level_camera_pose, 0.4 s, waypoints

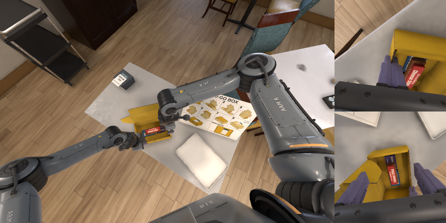R 4 700 197, -2 100 8, 23 8 -97, 94. L -149 836 106, 25 97 6, -23 0 97, 3. Base. Head -20 69. Camera 1704, 0 93 36, 100 0 0
R501675299498600508523508403094 L463709276525597506477500597003 B500500500 E500500

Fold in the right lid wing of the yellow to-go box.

R503682289484599498523502403055 L463709276525597506478500598043
